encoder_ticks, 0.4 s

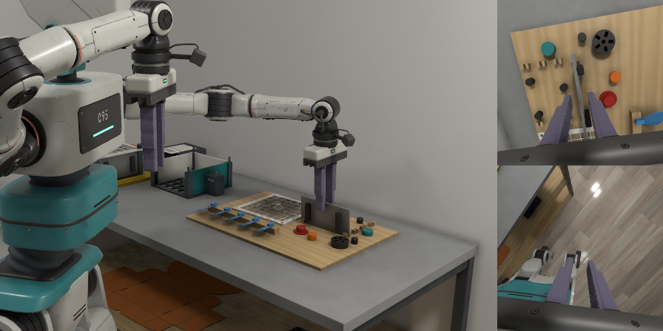R joints 137 44 -98 113 -50 100 -110, 330 -175 1189, 0 0 -100, 0 -100 0, 26. L joints 81 45 -76 58 -102 91 -20, 586 416 936, 3 4 -100, -52 -85 -5, 30. Torso joints 390. Base. Camera 761 -1284 1521, -21 94 -27, 97 23 2
3601,2554,933,3333,1481,3186,794,26,2970,2562,1179,2708,888,3087,1825,30,390,0,0,2048

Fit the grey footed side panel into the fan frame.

3601,2554,933,3333,1481,3186,794,26,2970,2562,1180,2708,888,3087,1825,4,390,0,0,2048
